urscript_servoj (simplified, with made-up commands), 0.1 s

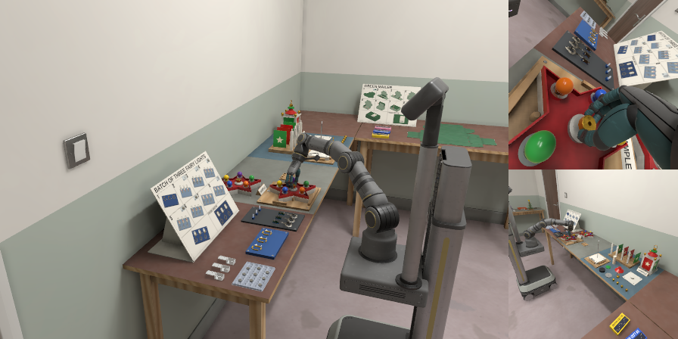R joints 48 48 12 47 26 96 -107, 477 -253 839, 0 0 -100, 37 93 0, 19, tips 13 24 104, 20 56 105, 5 55 105. Torso joints 350. Base. Camera 17 1524 1640, 32 -87 -37, -94 -34 -1
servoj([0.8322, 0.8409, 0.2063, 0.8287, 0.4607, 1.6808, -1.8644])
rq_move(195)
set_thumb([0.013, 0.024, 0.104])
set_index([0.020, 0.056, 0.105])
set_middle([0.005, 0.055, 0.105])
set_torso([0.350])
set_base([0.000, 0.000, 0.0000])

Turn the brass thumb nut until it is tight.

servoj([0.8486, 0.7679, 0.1965, 0.9484, 0.4938, 1.5759, -1.7998])
rq_move(245)
set_thumb([0.014, 0.038, 0.100])
set_index([0.019, 0.048, 0.103])
set_middle([0.005, 0.047, 0.102])
set_base([0.000, 0.000, 0.0001])
